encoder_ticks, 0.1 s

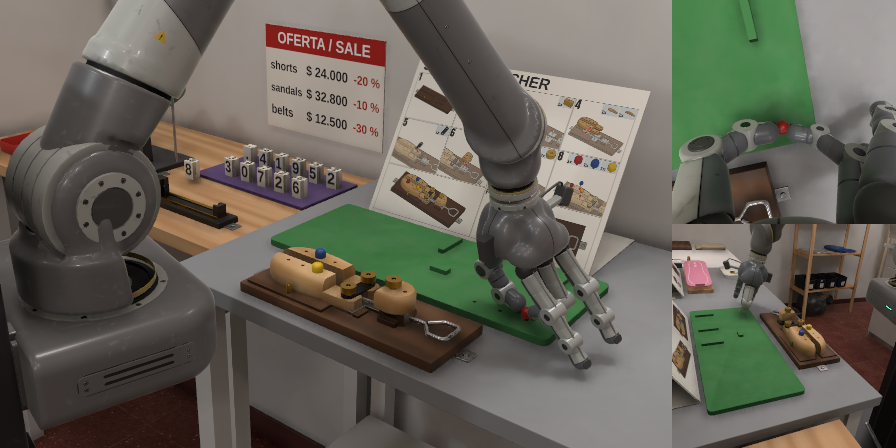R joints -6 30 -24 117 30 28 36, 592 -124 25, 26 -2 -97, 0 -100 2, 9, tips 0 -18 157, 30 110 169, 0 14 160, -30 112 167. Torso joints 745. Camera -159 -745 547, 53 75 -39, 82 -57 1
1984,2395,1779,3376,2386,2368,2463,9,0,-18,157,30,110,169,0,14,160,-30,112,167,745

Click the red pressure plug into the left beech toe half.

1942,2354,1733,3374,2328,2417,2496,0,0,-12,154,30,102,173,0,5,156,-30,104,172,745
